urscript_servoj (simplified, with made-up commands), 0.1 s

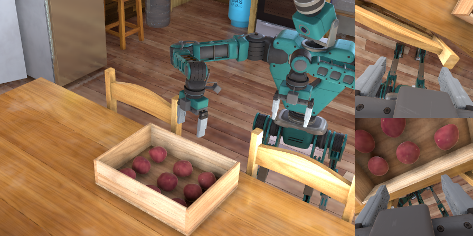R joints 88 52 -74 90 -94 103 -117, 499 -304 972, 5 -3 -100, -45 -89 0, 94. L joints 105 16 -82 94 -75 101 -99, 403 7 1039, 0 0 -100, 0 -100 0, 94. Torso joints 140. Camera 1755 187 1860, -77 -33 -54, -41 91 3
right: servoj([1.5352, 0.9141, -1.2878, 1.5686, -1.6441, 1.8031, -2.0336])
right: rq_move(0)
left: servoj([1.8328, 0.2720, -1.4332, 1.6356, -1.3010, 1.7566, -1.7352])
left: rq_move(0)
set_torso([0.140])

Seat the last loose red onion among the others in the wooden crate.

halt
